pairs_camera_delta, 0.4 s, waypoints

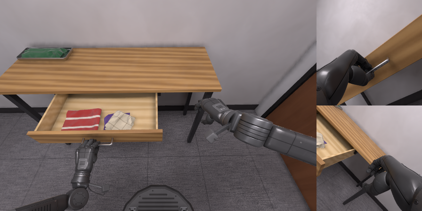R 172 41 572, -11 35 93, -33 -89 30, 31, tips 15 24 124, 21 69 125, 4 70 126, -12 70 122, -27 72 109. L -288 182 668, -2 -29 96, 0 96 29, 0, tips 15 -39 123, 21 -50 125, 5 -50 123, -12 -53 120, -28 -51 109. Base. Head 0 50. Camera 1380, 0 -61 -79

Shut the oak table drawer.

R: position x=+0 y=+0 z=+0 grip=+1 thumb thumb_x=+0 thumb_y=-1 thumb_z=+0 index index_x=+0 index_y=+0 index_z=+0 middle middle_x=+0 middle_y=+0 middle_z=+0 ring ring_x=+0 ring_y=+0 ring_z=+0 little little_x=+0 little_y=+0 little_z=+0 | L: position x=+0 y=-30 z=+21 rotation rx=+0.3 ry=+0.6 rz=-0.4 thumb thumb_x=+5 thumb_y=-36 thumb_z=-19 index index_x=-1 index_y=+19 index_z=-10 middle middle_x=+0 middle_y=+6 middle_z=-3 ring ring_x=+0 ring_y=+2 ring_z=-1 little little_x=+1 little_y=+3 little_z=-1 | base forward=+0 left=+0 turn_left=+0.0
